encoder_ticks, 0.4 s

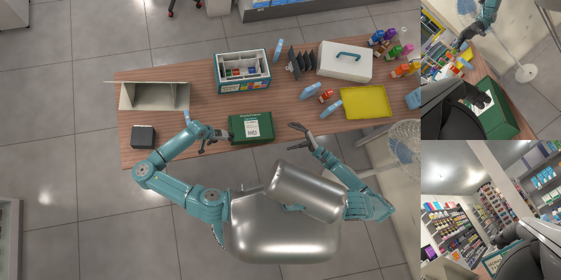R joints -3 51 -31 108 2 22 110, 389 -144 1015, 11 99 -12, 97 -8 22, 96, tips 15 -12 123, 21 102 125, 4 106 126. L joints 52 63 -64 118 88 -55 -34, 373 196 988, 0 0 -100, -21 98 0, 96, tips 15 13 123, 22 -105 124, 4 -107 125. Torso joints 402. Base. Camera -19 250 2278, 30 0 -96, 0 -100 0
2011,2623,1701,3280,2071,2296,3303,96,15,-12,123,21,102,125,4,106,126,2640,2770,1317,3389,3054,1422,1661,96,15,13,123,22,-105,124,4,-107,125,402,0,0,2048

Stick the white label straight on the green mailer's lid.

2011,2623,1701,3280,2071,2295,3303,96,15,-12,123,21,106,124,4,107,126,2642,2789,1327,3384,3081,1413,1637,96,15,13,123,22,-105,124,4,-106,125,402,0,0,2048
